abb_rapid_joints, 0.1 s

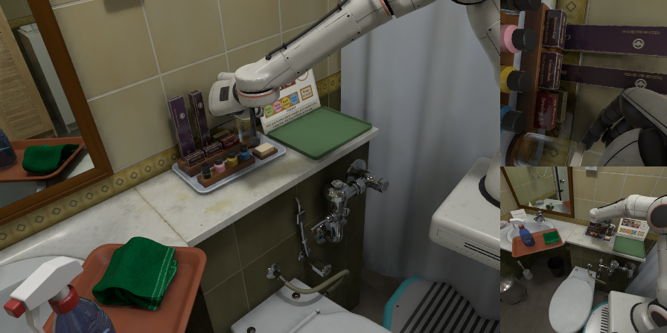R joints -37 27 94 -93 62 25, 708 215 103, 31 -75 -59, 92 39 -2, 37, tips 21 27 177, 21 106 178, 9 64 90, -14 60 80, -31 59 72. Torso joints 390. Base. Camera -34 878 577, 63 -55 -55, -71 -69 -12
MoveAbsJ [-37.2,26.9,94.3,-92.8,62.0,25.4], vmax, fine, tool0;
g_MoveTo 36.9;
Set_thumb [21.4,26.7,176.6];
Set_index [21.2,105.8,178.1];
Set_middle [9.3,64.0,89.6];
Set_ring [-14.5,60.1,79.8];
Set_little [-31.1,59.5,72.4];
Set_torso [389.6];
Set_base [0.0,0.0,0.0];

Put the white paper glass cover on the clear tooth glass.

MoveAbsJ [-37.6,26.9,94.2,-92.6,62.1,25.6], vmax, fine, tool0;
g_MoveTo 21.4;
Set_thumb [21.4,34.9,175.6];
Set_index [21.6,98.2,177.2];
Set_ring [-14.5,59.7,79.9];
Set_little [-30.4,59.1,72.7];
Set_base [0.1,0.1,0.0];
